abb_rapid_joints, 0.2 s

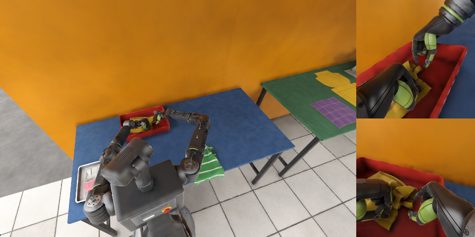R joints 91 45 -111 78 76 -28 66, 650 -223 843, 9 44 -89, 98 -19 1, 17, tips 15 24 124, 15 69 125, 6 44 74, -10 40 66, -22 39 59. L joints 69 -8 -66 33 82 -44 -5, 627 -150 815, -14 -36 -92, -79 60 -12, 0, tips 21 -44 80, 19 -39 120, 6 -43 75, -10 -41 66, -22 -39 60. Torso joints 351. Base. Camera -284 -29 1909, 62 -26 -74, -40 -92 -2
T_ROB_R: MoveAbsJ [91.3,44.8,-110.8,77.8,75.9,-27.8,65.7], vmax, fine, tool0;
T_ROB_R: g_MoveTo 17.2;
T_ROB_R: Set_thumb [15.1,24.1,124.3];
T_ROB_R: Set_index [15.4,69.0,125.0];
T_ROB_R: Set_middle [6.2,43.5,74.4];
T_ROB_R: Set_ring [-9.9,40.1,66.1];
T_ROB_R: Set_little [-21.7,39.4,59.5];
T_ROB_L: MoveAbsJ [69.5,-7.8,-65.7,33.1,81.5,-43.6,-5.0], vmax, fine, tool0;
T_ROB_L: g_MoveTo 0.0;
T_ROB_L: Set_thumb [21.2,-43.9,80.3];
T_ROB_L: Set_index [18.9,-38.9,120.0];
T_ROB_L: Set_middle [5.8,-43.2,74.6];
T_ROB_L: Set_ring [-10.4,-40.6,66.0];
T_ROB_L: Set_little [-22.4,-38.7,60.0];
Set_torso [350.7];
Set_base [0.0,0.0,0.0];

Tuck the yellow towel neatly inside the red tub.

T_ROB_R: MoveAbsJ [91.9,44.6,-110.0,76.1,79.6,-28.8,61.7], vmax, fine, tool0;
T_ROB_R: Set_thumb [14.9,24.0,124.2];
T_ROB_R: Set_index [15.3,69.3,125.0];
T_ROB_R: Set_middle [6.1,43.5,74.5];
T_ROB_R: Set_ring [-10.0,40.8,65.5];
T_ROB_R: Set_little [-21.3,39.6,58.6];
T_ROB_L: MoveAbsJ [69.4,-7.9,-65.6,32.8,81.5,-43.5,-5.2], vmax, fine, tool0;
T_ROB_L: Set_thumb [21.4,-44.4,80.3];
T_ROB_L: Set_index [17.9,-42.8,121.6];
T_ROB_L: Set_middle [5.8,-43.3,75.2];
T_ROB_L: Set_ring [-10.4,-40.6,65.9];
T_ROB_L: Set_little [-22.3,-38.5,60.5];
